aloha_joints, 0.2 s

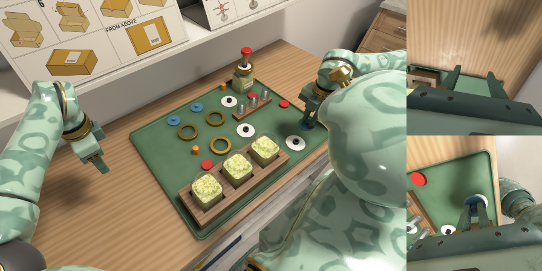R joints 106 78 -82 142 -120 120 -65, 327 -295 107, 1 0 -100, -100 1 -1, 16. L joints 132 47 -114 84 -106 112 -94, 551 318 180, 0 1 -100, 100 -1 0, 60. Torso joints 264. Base. Camera 135 260 662, 51 -34 -79, -59 -80 -4
[2.296, 0.812, -1.997, 1.461, -1.856, 1.948, -1.637, 0.54, 1.851, 1.362, -1.435, 2.484, -2.097, 2.089, -1.142, 0.15, 0.264, 0.000, 0.000, 0.000]

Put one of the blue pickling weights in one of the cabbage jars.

[2.296, 0.812, -1.997, 1.460, -1.856, 1.949, -1.639, 0.54, 1.930, 1.172, -1.381, 2.453, -2.008, 2.152, -1.000, 0.00, 0.264, 0.000, 0.000, 0.000]
